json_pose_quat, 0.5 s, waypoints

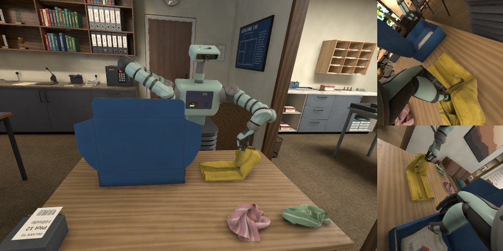R 403 -155 202, 0 1 -100, 82 58 0, 32, tips 13 17 104, 18 62 105, 4 62 105. L 518 171 141, -1 24 -97, -1 97 24, 0, tips 10 -28 106, 14 -41 105, 3 -42 105. Base. Camera 1314 -241 566, -93 14 -35, 13 99 5
{"right": {"position": [0.403, -0.155, 0.202], "rotation": [0.002, -0.461, -0.887, -0.004], "gripper": 0.032, "thumb": [0.013, 0.017, 0.104], "index": [0.018, 0.062, 0.105], "middle": [0.004, 0.062, 0.105]}, "left": {"position": [0.518, 0.171, 0.141], "rotation": [0.003, 0.004, -0.993, -0.121], "gripper": 0.000, "thumb": [0.010, -0.028, 0.106], "index": [0.014, -0.041, 0.105], "middle": [0.003, -0.042, 0.105]}, "base": [0.000, 0.000, 0.000]}

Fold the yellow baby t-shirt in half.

{"right": {"position": [0.403, -0.156, 0.202], "thumb": [0.013, 0.017, 0.105]}, "left": {"position": [0.518, 0.159, 0.143], "rotation": [0.001, 0.004, -0.992, -0.130], "thumb": [0.015, -0.051, 0.098], "index": [0.016, -0.030, 0.100], "middle": [0.004, -0.036, 0.102]}}
